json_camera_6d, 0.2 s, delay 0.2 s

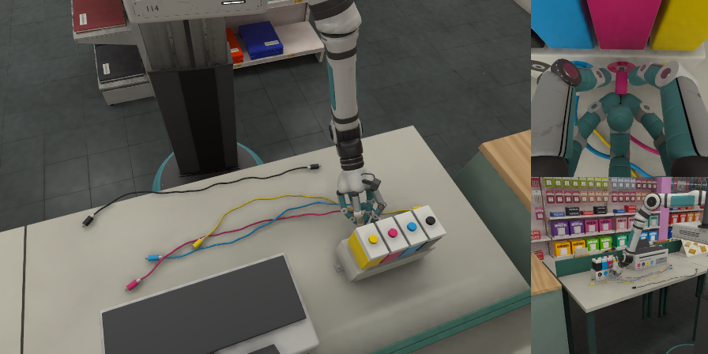R 266 117 924, 23 95 19, -75 5 65, 25, tips 0 -28 146, 27 -9 147, 4 11 145, 13 -17 93, -8 0 145. Camera 897, 4 -53 -85
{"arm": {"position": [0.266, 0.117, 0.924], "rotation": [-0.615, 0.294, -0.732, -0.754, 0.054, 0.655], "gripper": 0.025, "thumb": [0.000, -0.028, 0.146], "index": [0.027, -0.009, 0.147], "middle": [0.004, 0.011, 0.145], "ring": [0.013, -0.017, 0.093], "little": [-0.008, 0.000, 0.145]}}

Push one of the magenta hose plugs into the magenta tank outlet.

{"arm": {"position": [0.272, 0.128, 0.910], "rotation": [-0.620, 0.289, -0.730, -0.751, 0.051, 0.658], "gripper": 0.011, "thumb": [0.000, -0.028, 0.146], "index": [0.027, -0.009, 0.147], "middle": [-0.002, 0.000, 0.137], "ring": [0.013, -0.017, 0.093], "little": [0.002, 0.004, 0.138]}}
